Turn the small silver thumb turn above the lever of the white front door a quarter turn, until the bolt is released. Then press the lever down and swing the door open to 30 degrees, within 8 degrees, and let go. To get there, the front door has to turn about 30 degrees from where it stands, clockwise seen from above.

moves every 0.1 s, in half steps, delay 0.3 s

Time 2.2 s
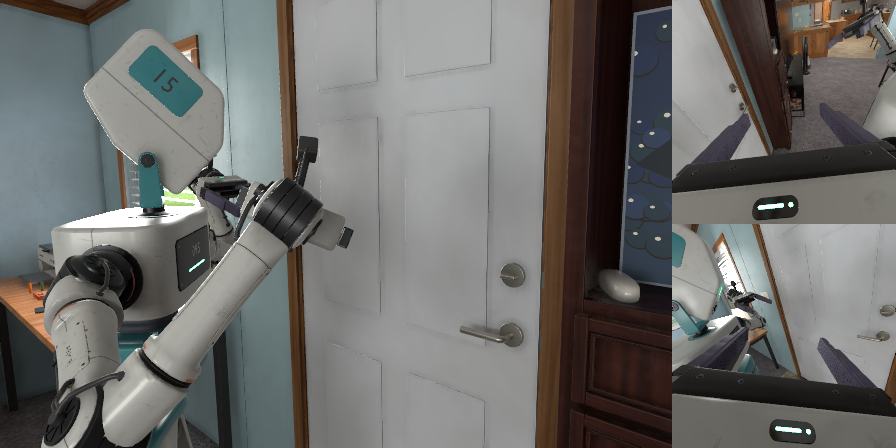C509 R484528451497516599592539497128e437571369 L453536559574533441437500422128e420581627

hold
L506504501
L518508501501504498500
L538516501503508499500
L559526502505510499500
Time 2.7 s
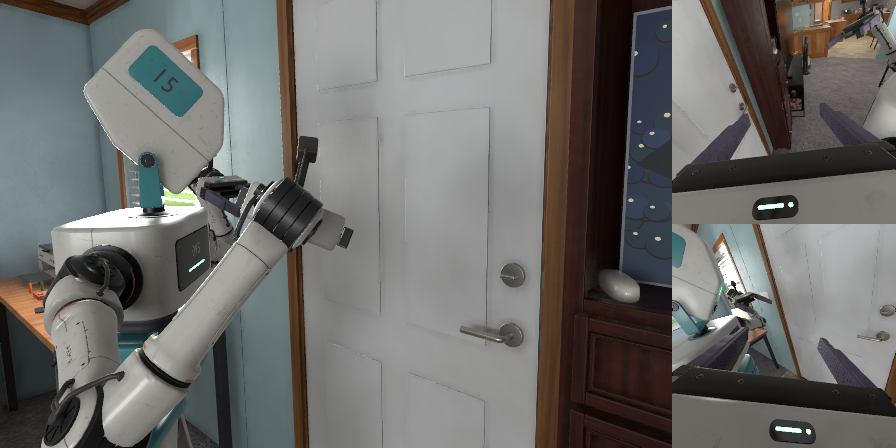C509 R484528451497516599592539497128e437571369 L454536559574533441437500422128e420582627

L580538502510514499500
L599544499513516498500
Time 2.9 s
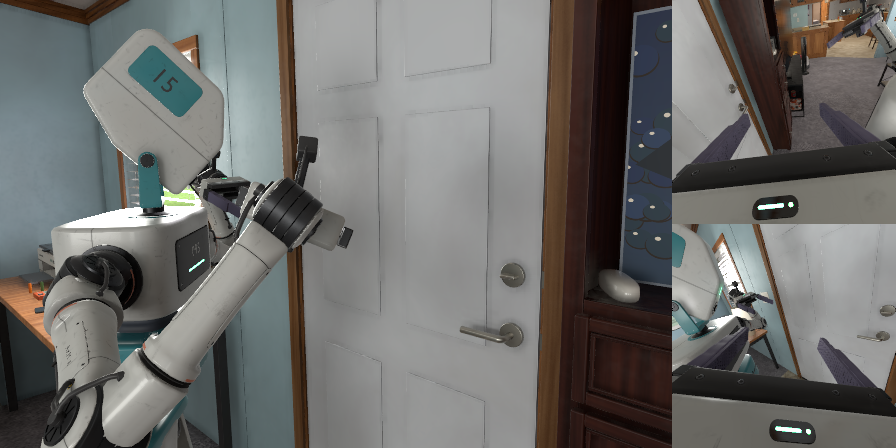C509 R484528451497516599592539497128e437571369 L459539559571534438434501425128e421585625

L611548495514516499500
L615548488519516499495
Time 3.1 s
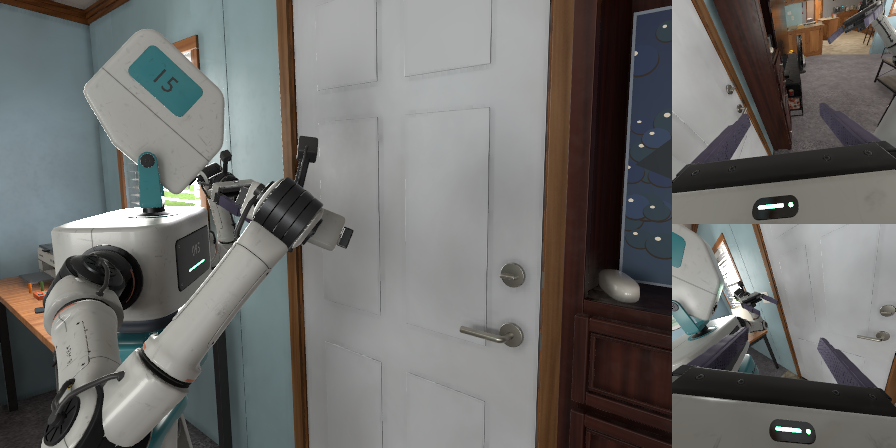C509 R484528451497516599592539497128e437571369 L466542559568536436431504428128e422590622

L612544481523512500500
L608538477525508501500
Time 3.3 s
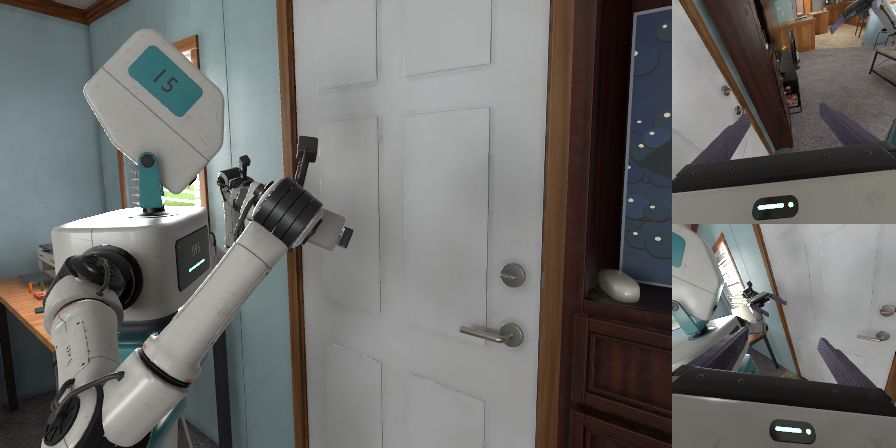C509 R484528451497517599592539497128e437571369 L481549558563540433425508435128e422593621

L592532477522504501500e501404542
L567522481516500500491e491404536
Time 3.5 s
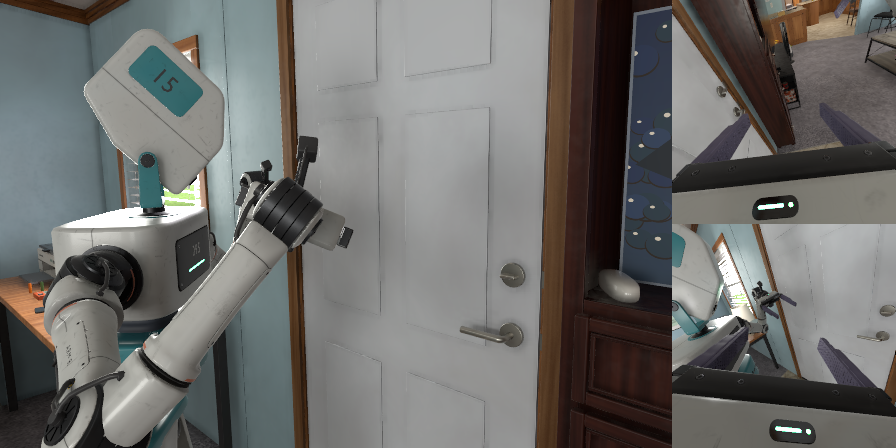C509 R484528451497517599592539497128e437571369 L493553556559547434422514440125e422588623

L548514484514498499500e500418523
L545510486513496498500e525450505
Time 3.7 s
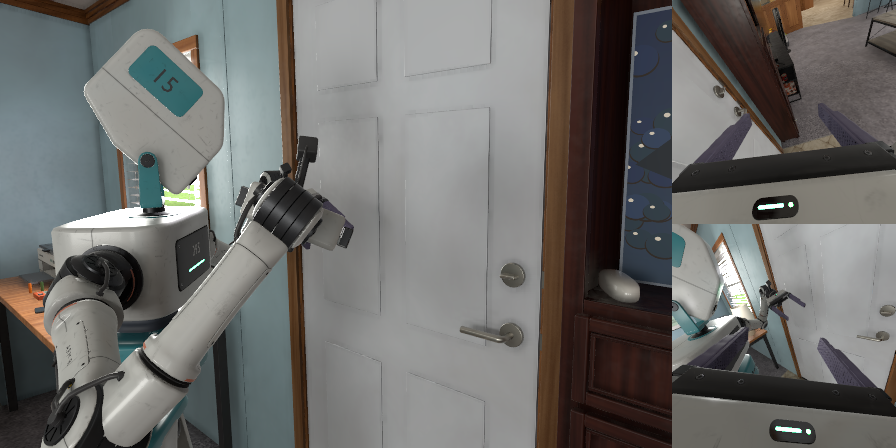C509 R484528451497517599592539497128e437571369 L501556554557552437420517442123e423577628

L547510486514496499484e562494485
L556514479519494499500e605522459
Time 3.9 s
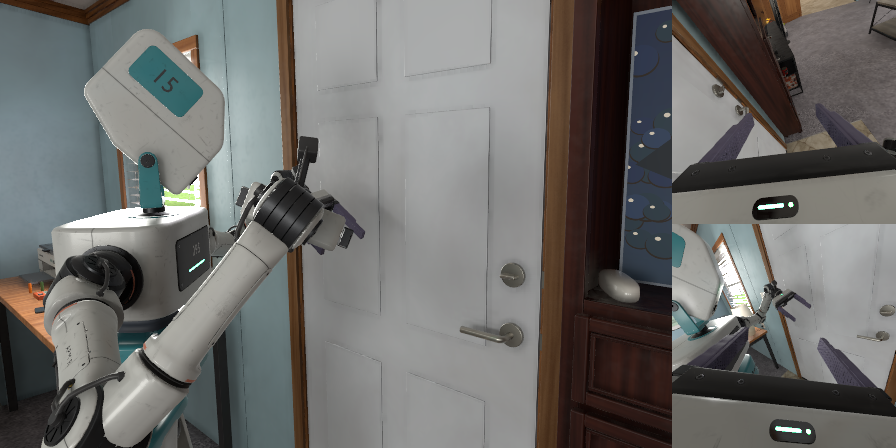C509 R484528451497516599592539497128e437571369 L506558552557555440421520443114e423567631

L563516471523490500500e616520447
L567514467528488500480
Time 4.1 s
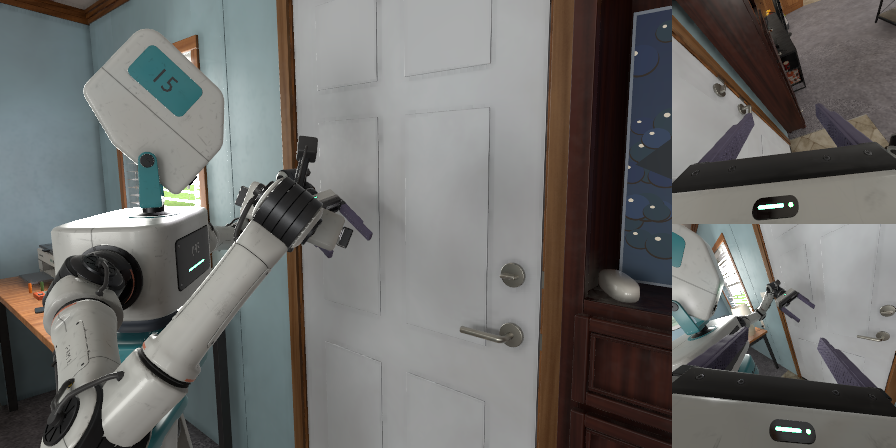C509 R484528451497517599592539497128e437571369 L513560550559560445422525443098e429566629

L578516464536482498500
L590518464543474493481
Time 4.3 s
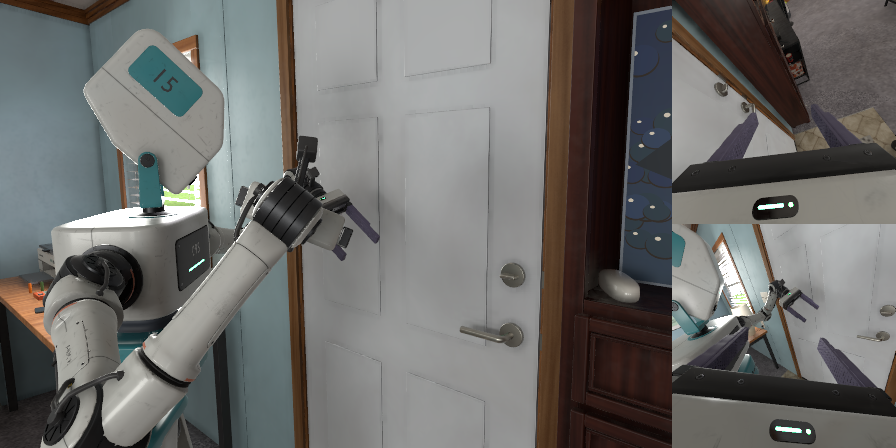C509 R484528451497517599592539497128e437571369 L520562546560564453424530443088e442569623

L588516467546470487500
L579510474544468484486
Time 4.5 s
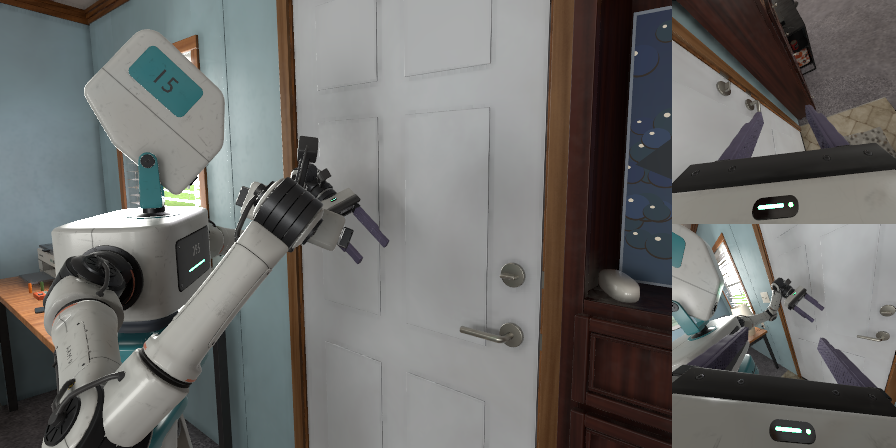C509 R484528451497517599592539497128e437571369 L526563543563569463427536443078e455567615

L571508481543468481500e560454424
L567508488543470477491e544436435
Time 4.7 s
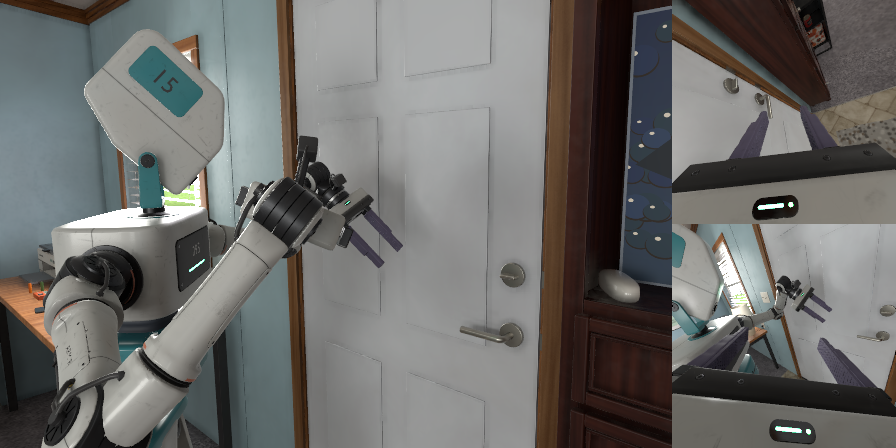C509 R484528451497517599592539497128e437571369 L538565538570570488437553443049e466564605

Re497498498 L566508494541472473500e533432443
L564508497540474470500e528440440
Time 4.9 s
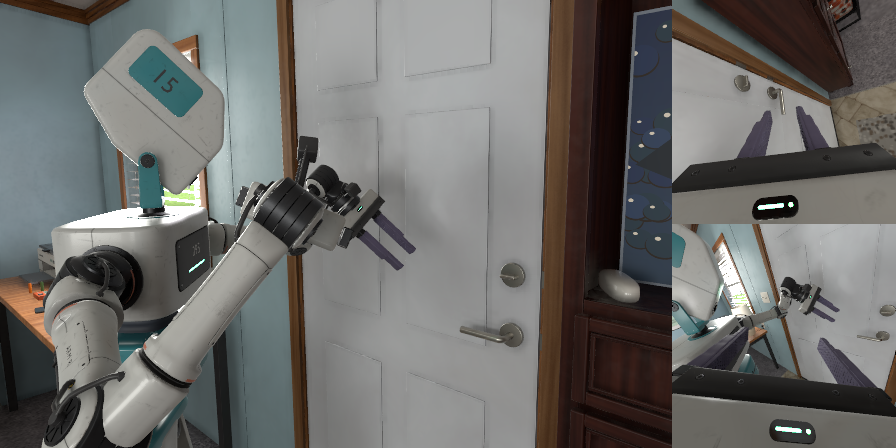C509 R484528451497517599592539497128e437571369 L544566537574567503445563445045e473559596

L565508498541478468500e525444429
L571510497543484469500e522452422
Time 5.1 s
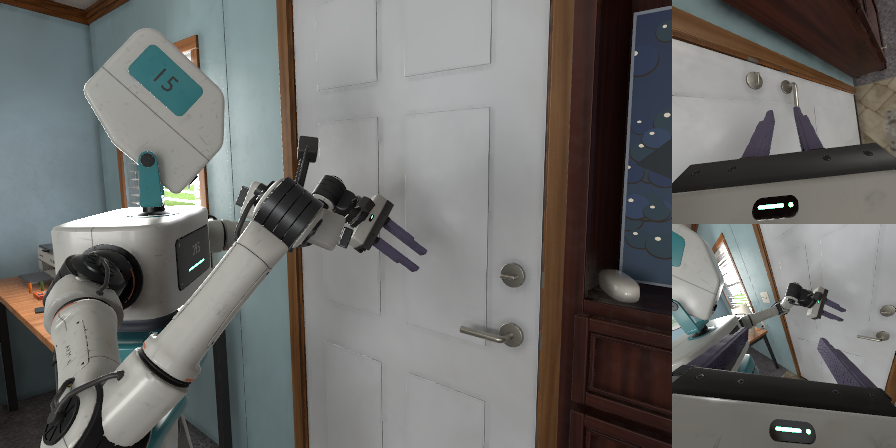C509 R484528451497517599592539497128e436571369 L551567535579557522458576451036e477551589

L581512496543490469500e518466416
L592516493543494469497e514478407
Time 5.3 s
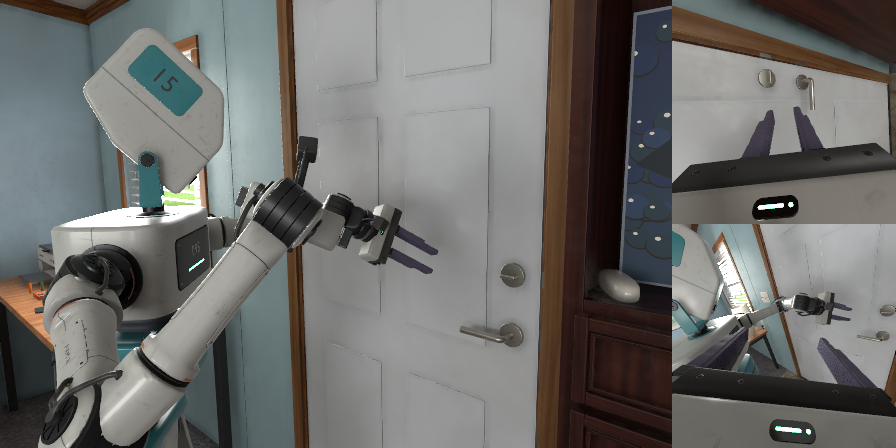C509 R484528451497517599592539497128e436571369 L561567535583538540475590465036e480545581

L601530496537500475500e510494407
L607540502528506484500e508516414
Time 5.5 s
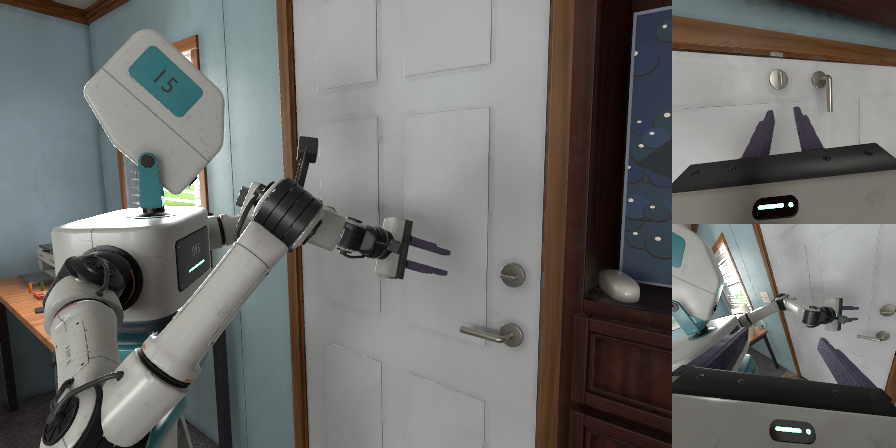C509 R484528451497517599592539497128e437571369 L567568534585525547485596476036e482540572

L596540514517506491497
L580534521506504497497
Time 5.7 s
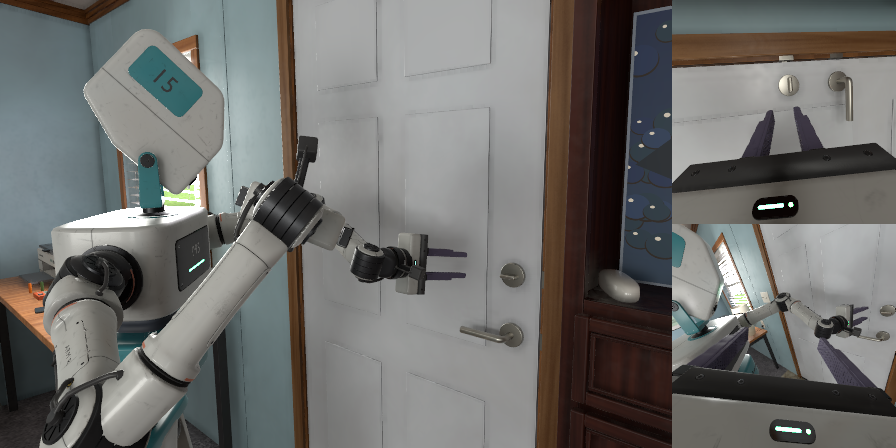C509 R484528451497517599592539497128e437571369 L578570533586508550495600491036e483540560

L562528524
L549524523499502502500
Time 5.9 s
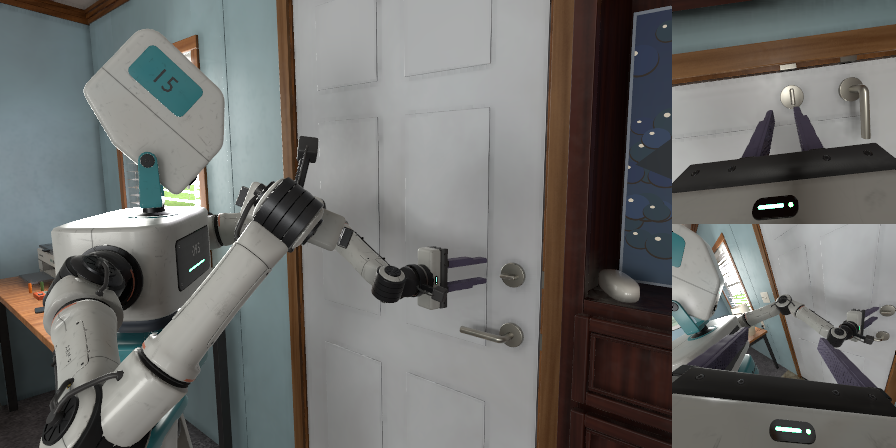C509 R484528451497517599592539497128e437571369 L589573534587500549500600499033e484544553

L535518520
L523514516
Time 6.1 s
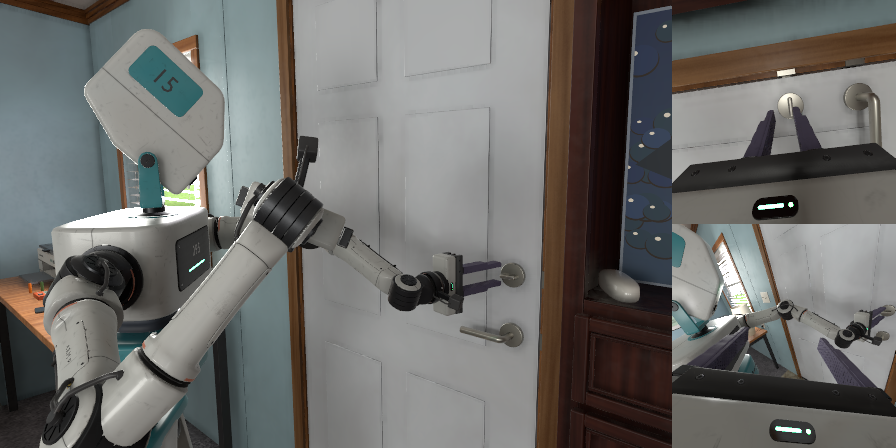C509 R484528451497517599592539497128e437571369 L596575537587499549501600500033e484549549

L512512511
L504508505
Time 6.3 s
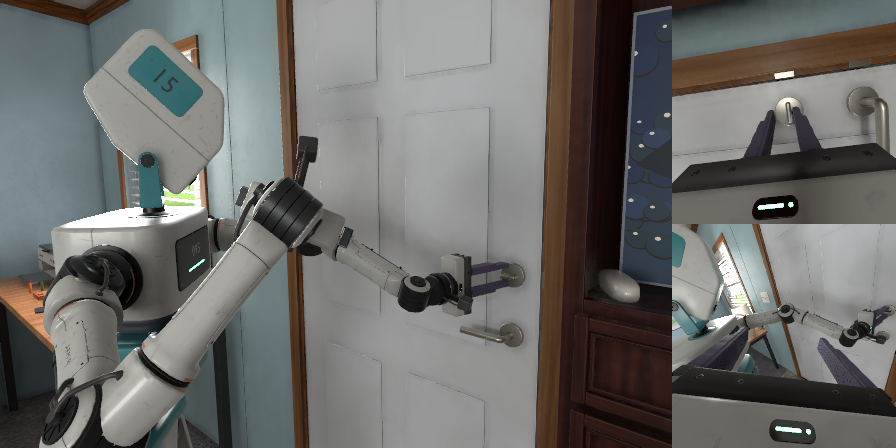C509 R484528451497517599592539497128e437571369 L600576538587498549501600501033e484552547

hold
hold
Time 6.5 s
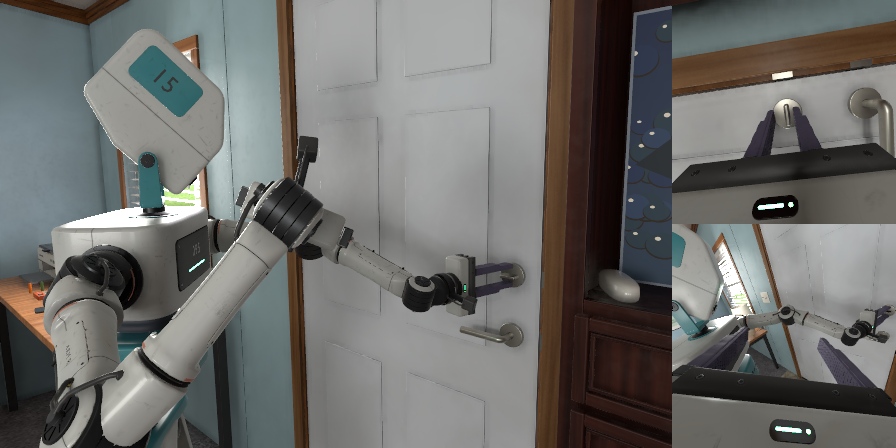C509 R484528451497517599592539497128e437571369 L602577539588499548501600500033e484553547

hold
hold
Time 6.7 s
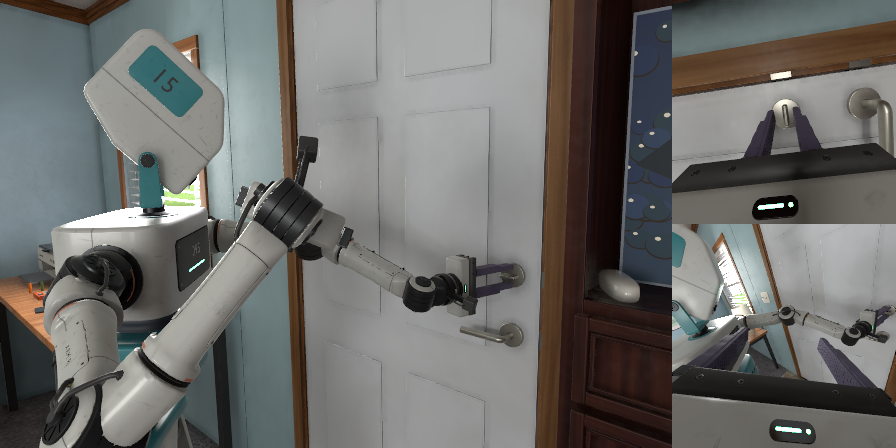C509 R484528451497516599592539497128e437571369 L602577540588500548500600500033e484553547

L501502503
hold
L500502500
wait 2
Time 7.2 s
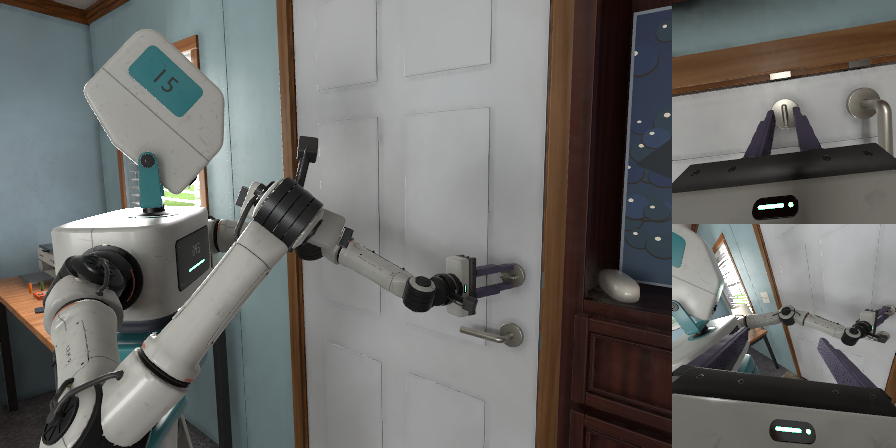C509 R484528451497516599592539497128e437571369 L602577540588500548500600500033e484553547

hold
L503502502500500500491
L505502503500500500467
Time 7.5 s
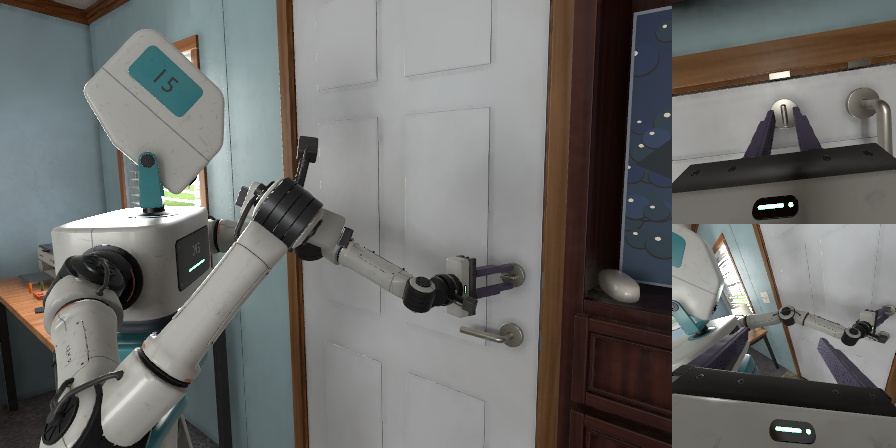C509 R484528451496516599592539497128e437571369 L602578540588500548500600500033e484553547

L503502502
L502502501
hold
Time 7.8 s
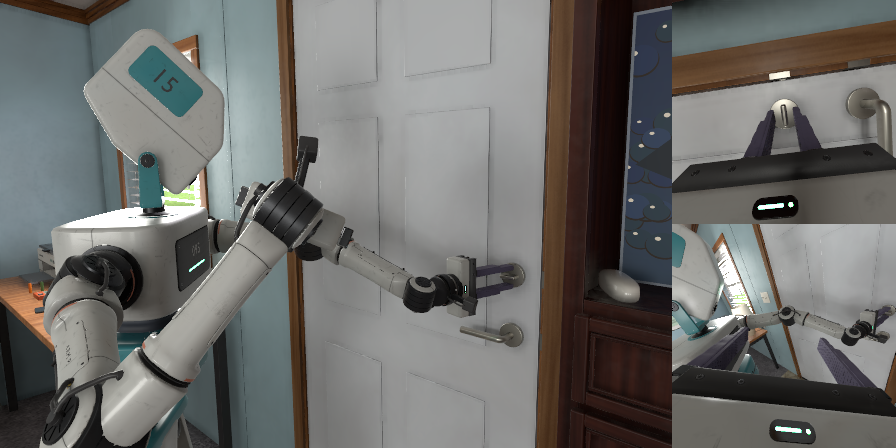C509 R484528451497516599592539497128e437571369 L602578540587500548500600500033e484554547

L500502500497500498500
L500502500481500489500
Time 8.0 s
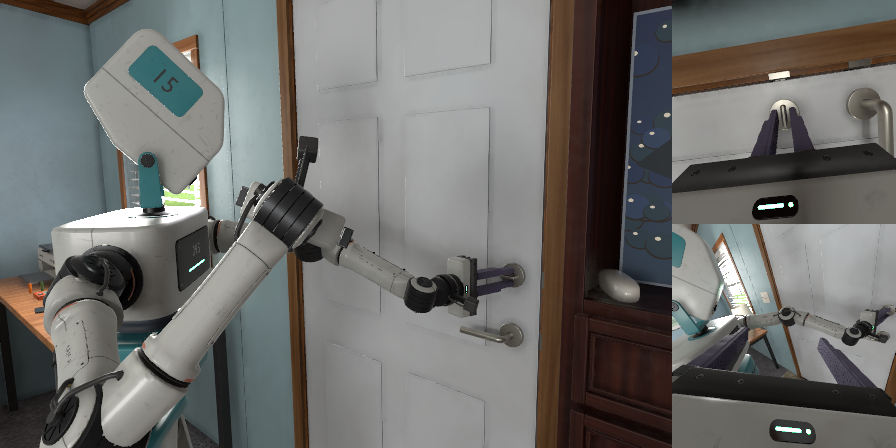C509 R484528451497516599592539497128e437571369 L603578540588500548500600500010e484554546

L500502500459500479500
L500502500432500466500e498496503
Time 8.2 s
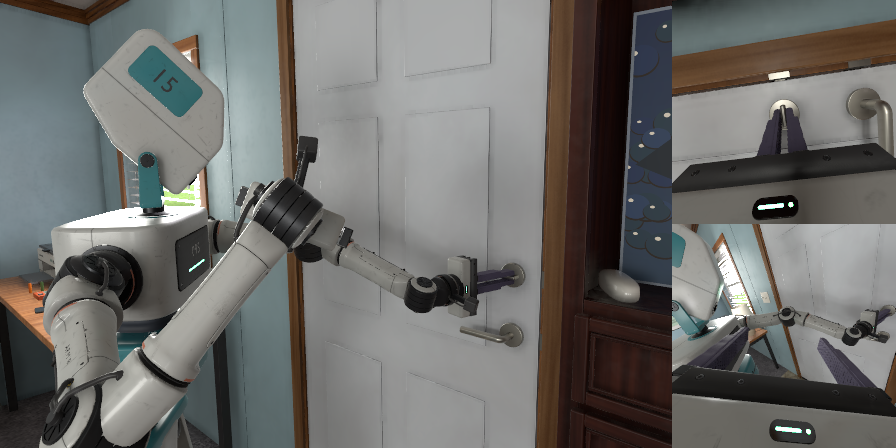C509 R484528451497516599592539497128e437571369 L603578540588500548501600499010e484554546

L502502501412502456500
L502502501405502452500e500492504
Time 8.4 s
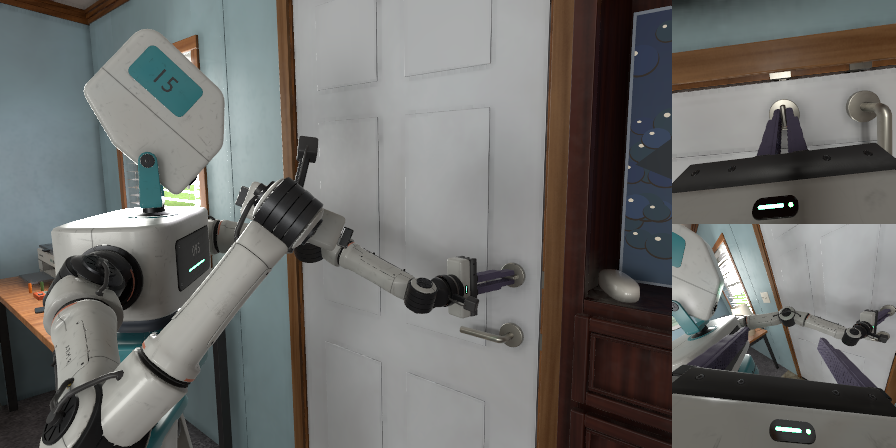C509 R484528451497516599592539497128e437571369 L603578540587498548507599491010e484555546

L501502503402502453500e503486502
L501502503406502455500
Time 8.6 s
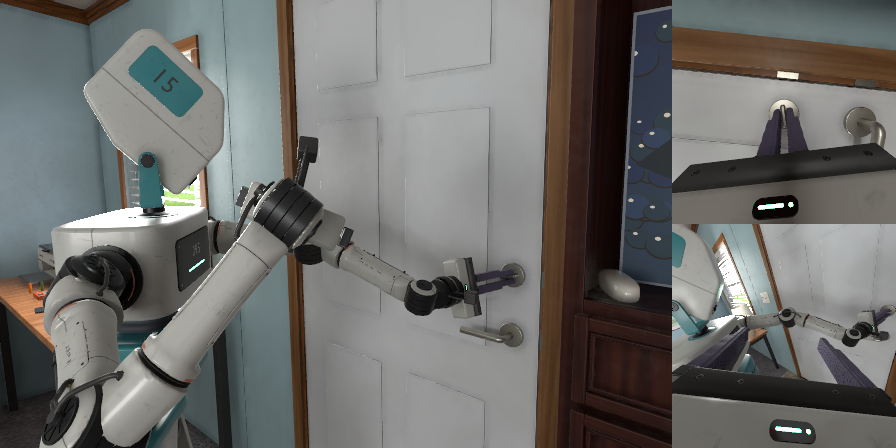C509 R484528451497516599592539497128e437571369 L602578540587497549522591465011e484556546

L499502502412502456500
L500504500427502463500e499492506
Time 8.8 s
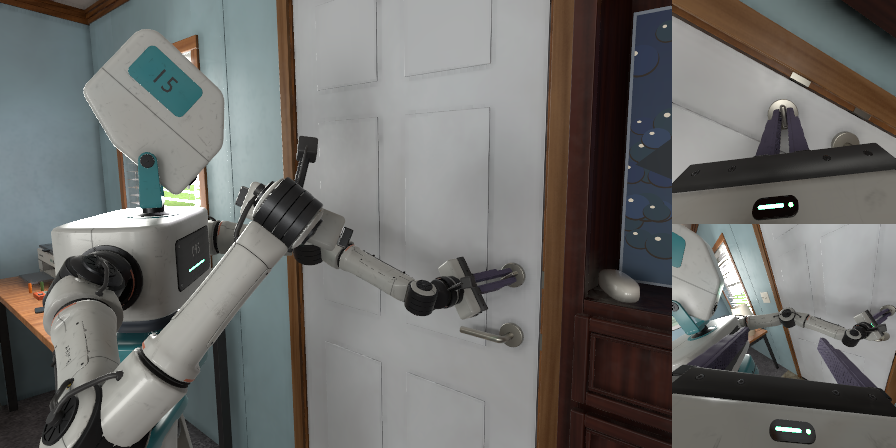C509 R484528451497516599592539497128e437571369 L603578540587497549537568437013e484555546

L502504501444504473500
L502502501469504487500
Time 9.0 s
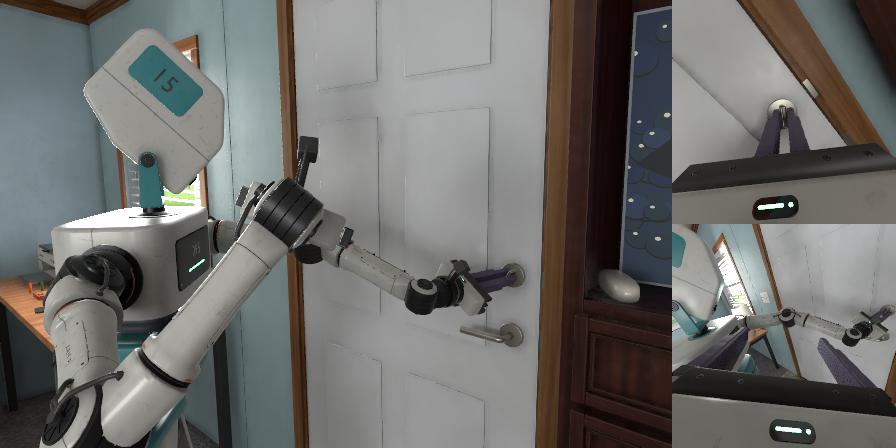C509 R484528451496516599592539497128e436571369 L603578540587498549546535419014e484556546

hold
L502502501
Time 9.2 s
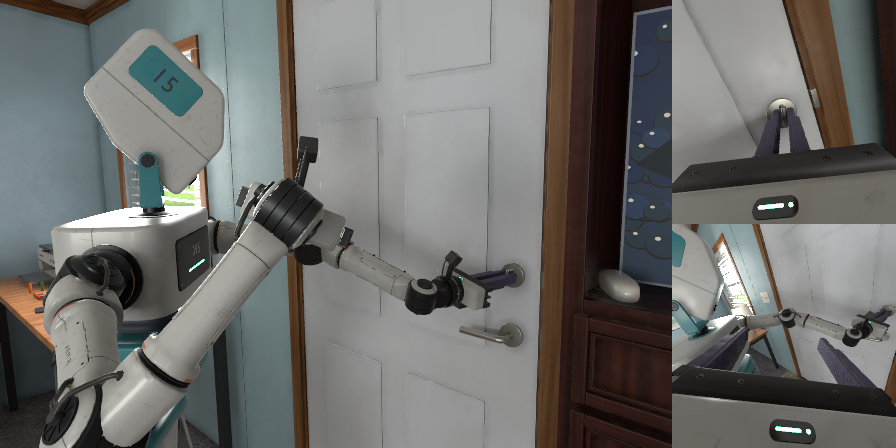C509 R484528451497516599592539497128e437571369 L602578540587498550550508413014e484555545

hold
L502502501495502501512
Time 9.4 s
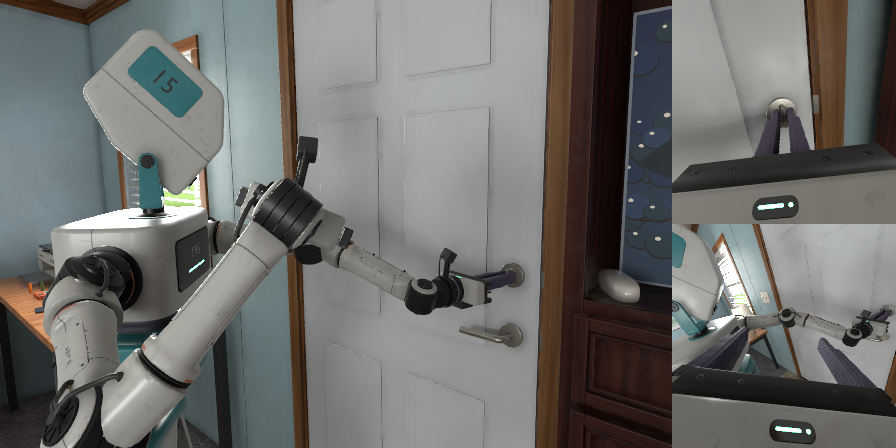C509 R484528451497516599592539497128e437571369 L602578540587499549549500413014e484555546

hold
hold
L502502501496504500500
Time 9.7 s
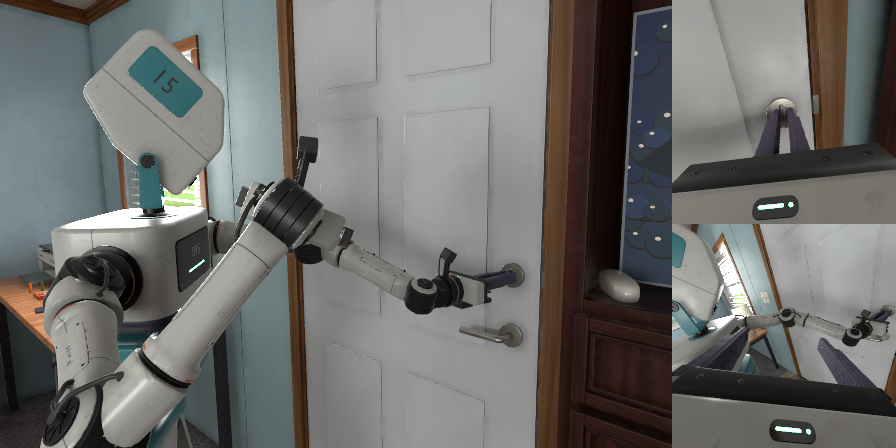C509 R484528451497516599592539497128e437571369 L602578540587499549549500413014e484555546

L502500501
hold
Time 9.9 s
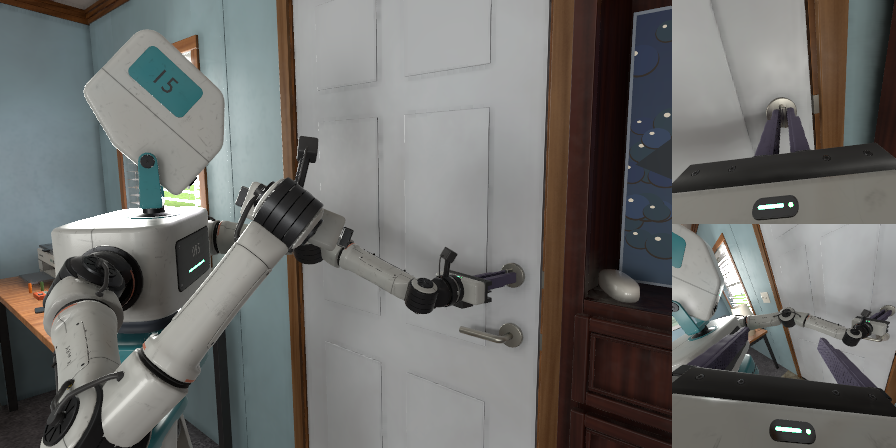C509 R484528451496516599592539497128e437571369 L602578540587500550550499413026e484555546

L499500497
L487502490502506504500
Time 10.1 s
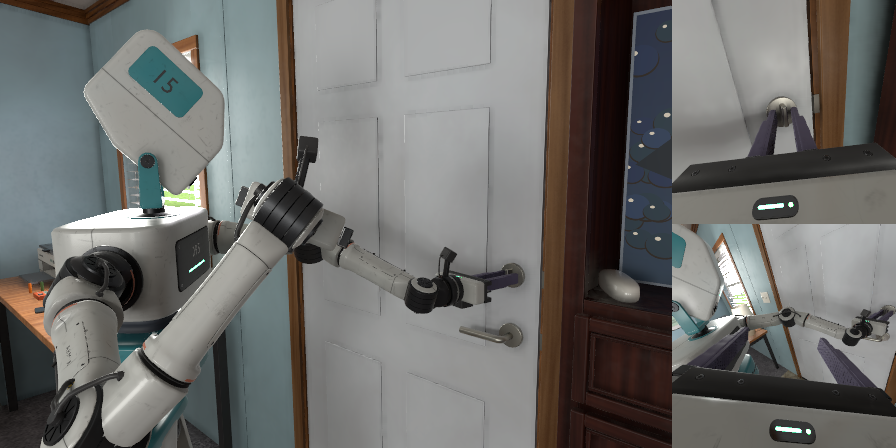C509 R484528451496516599592539497128e437571369 L602578540587500549549498413026e484554547

L474506485505512507505
L470508485509524517500
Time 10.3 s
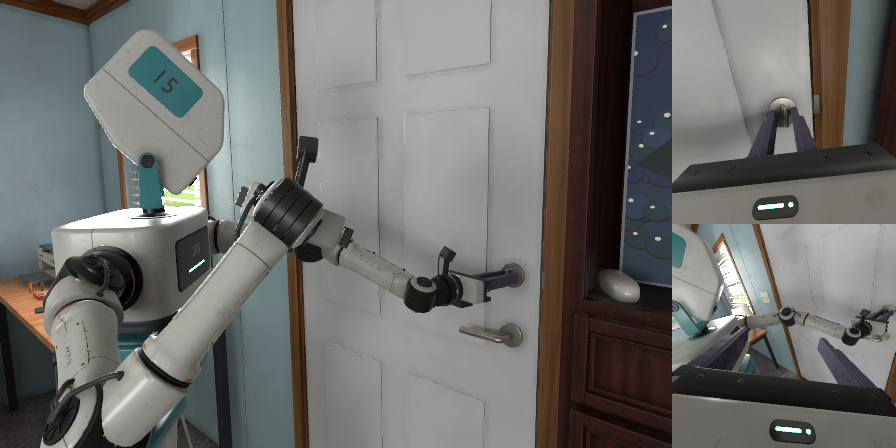C509 R484528451497516599592539497128e437571369 L602578540588500548548498412026e484554547

L472512484514538524511e494430591
L473516487518542529500
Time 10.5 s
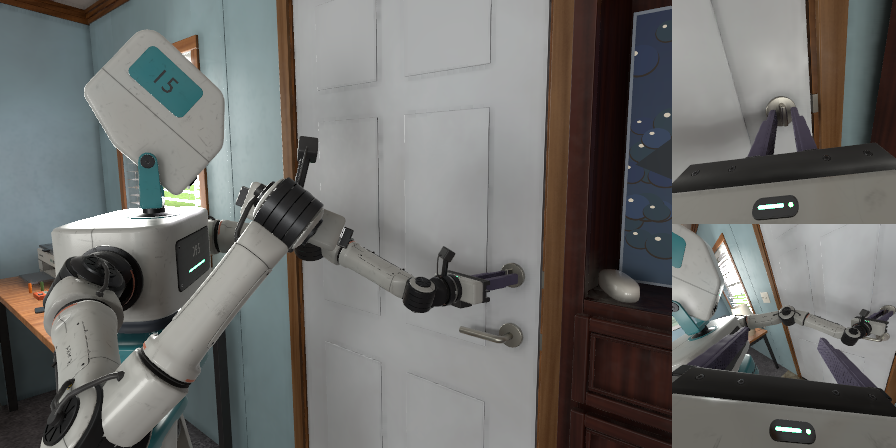C509 R484528451496516599592539497128e437571369 L601578539589501545545500411026e484550552

L469524489522542531503
L470528492525542533500
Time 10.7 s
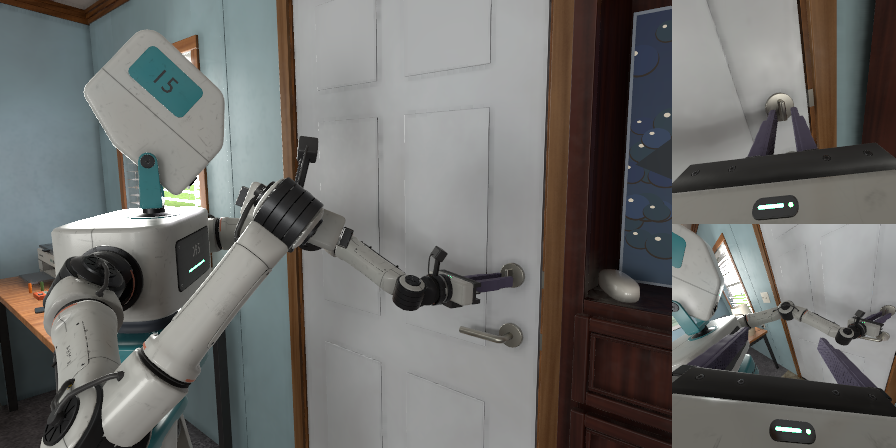C509 R484528451496516599592539497128e437571369 L596580537595508532531509405037e484543562

L470530496525540533500e473472575
L469534501528536532500e474490570
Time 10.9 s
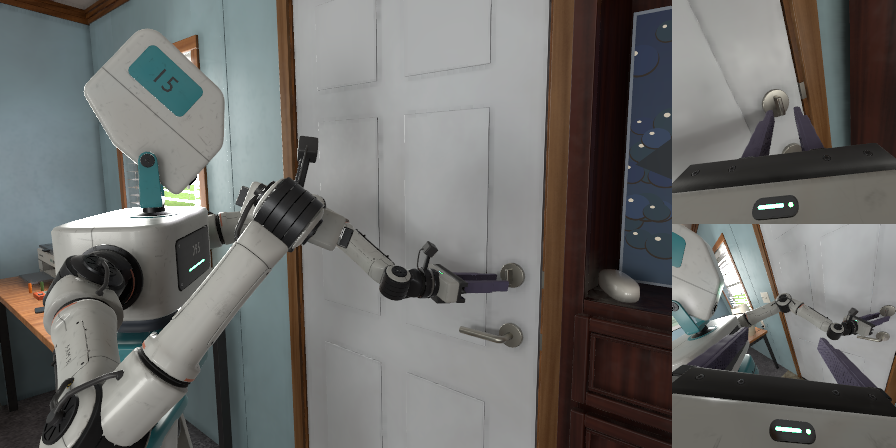C509 R484528451497516599592539497128e436571369 L593582535597517518514519403040e481536572

L471536506529534533500e476496558
L475538511533532535500e480490539
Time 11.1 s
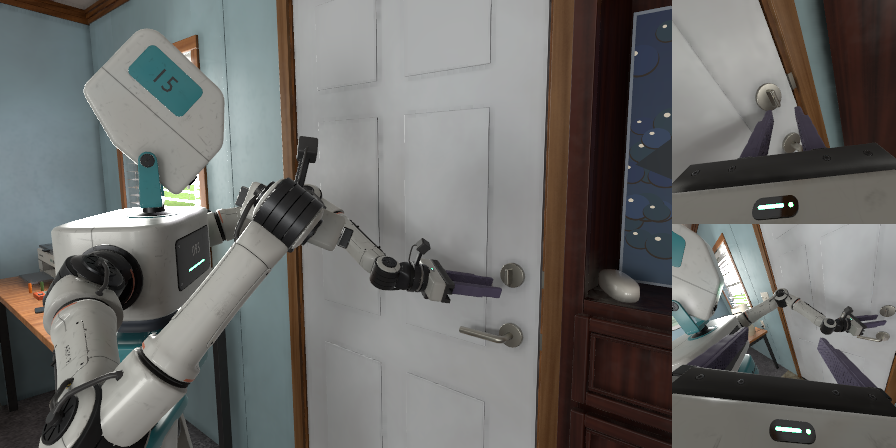C509 R484528451497516599592539497128e436571369 L591584535597525508501527404040e478533580

L478542515535528536500e489490519
L480544519536522537500e496494502
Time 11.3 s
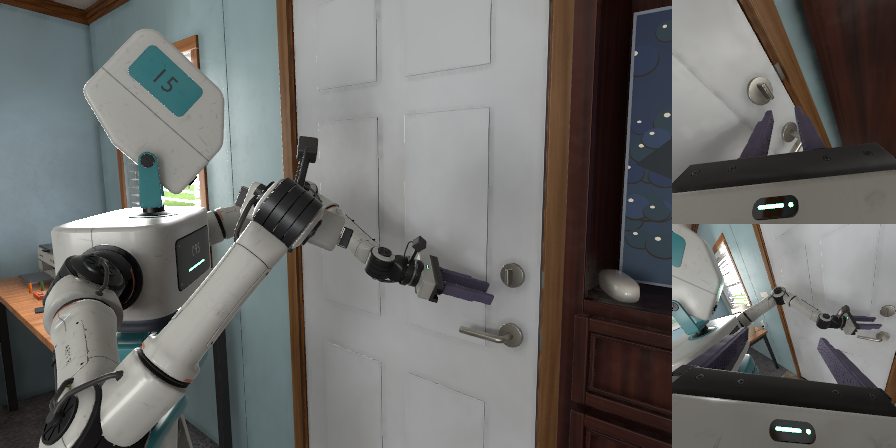C509 R484528451497516599592539497128e437571369 L587589535593536498484537408040e476532586

L483548525538518538500e507504488
L489550528538510543500e516506463
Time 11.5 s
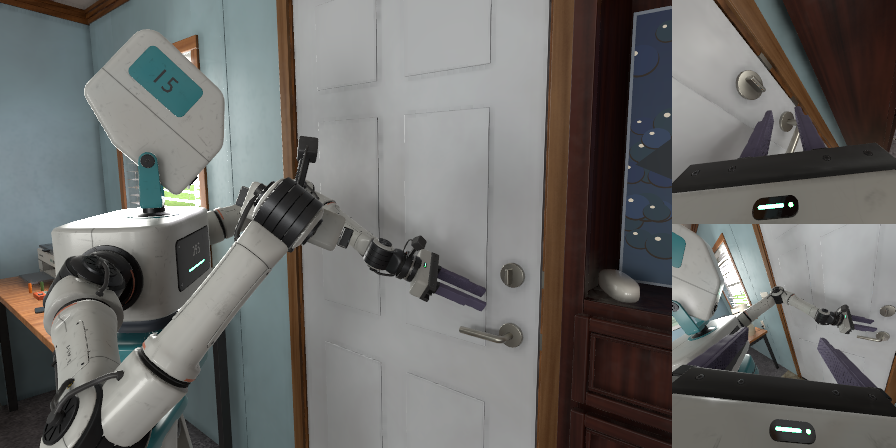C509 R484528451496516599592539497128e437571369 L584594537585552493465546418040e474531589

L492552530535504543500
L495552529531498543500
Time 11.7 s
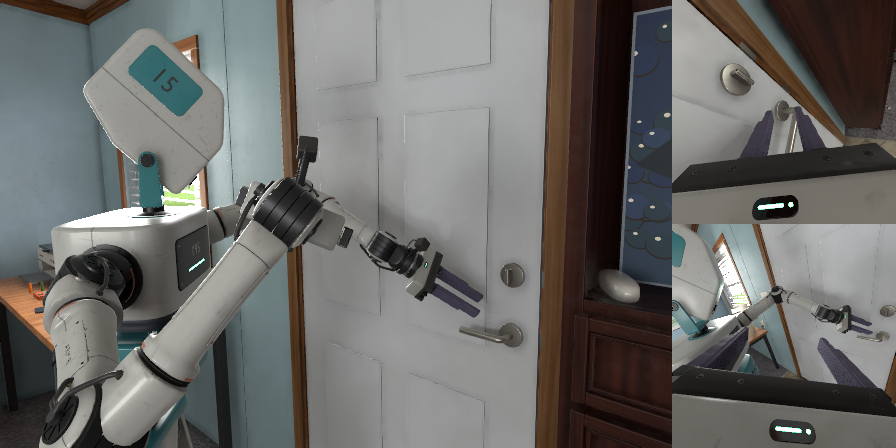C509 R484528451497516599592539497128e437571369 L582598539579561494456550425040e475532588

L501552531527492541500
L507554525519492532500
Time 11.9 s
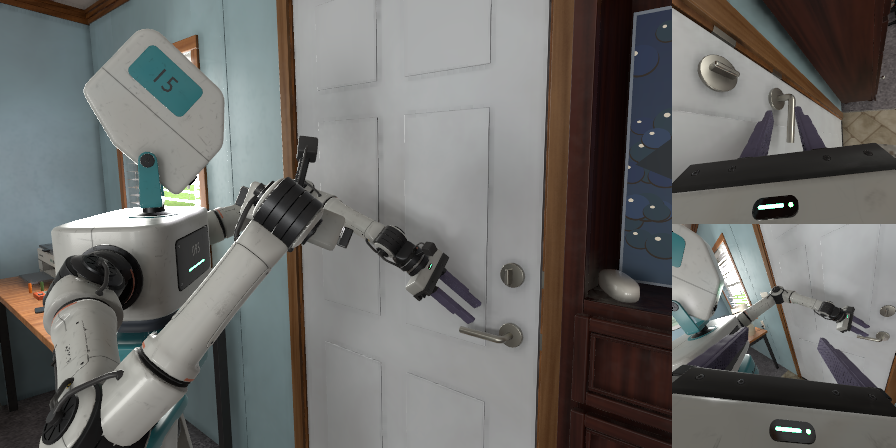C509 R484528451497517599592539497128e437571369 L581604543566575504444552436040e478533582

L515554522509496517500
L519542520504498505500
